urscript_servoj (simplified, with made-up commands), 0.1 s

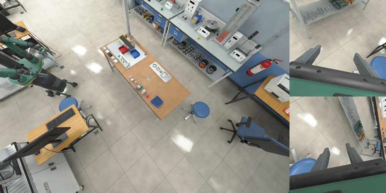R joints 94 20 110 131 -41 13 113, 509 -94 1014, 66 29 -70, 64 28 72, 49. L joints 3 -13 -11 126 17 27 154, 490 262 1064, 67 -1 -74, 0 -100 1, 99. Torso joints 536. Base. Camera 2168 -681 2434, -2 34 -94, 99 16 4
right: servoj([1.6415, 0.3538, 1.9257, 2.2879, -0.7225, 0.2315, 1.9670])
right: rq_move(142)
left: servoj([0.0464, -0.2316, -0.1888, 2.1994, 0.2911, 0.4720, 2.6844])
left: rq_move(25)
set_torso([0.536])
set_base([0.000, 0.000, 0.0000])

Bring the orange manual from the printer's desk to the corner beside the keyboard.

right: servoj([1.6348, 0.3518, 1.9197, 2.2857, -0.7209, 0.2317, 1.9663])
left: servoj([0.0452, -0.2284, -0.1913, 2.1974, 0.2936, 0.4721, 2.6810])
set_base([0.030, 0.022, 0.0361])
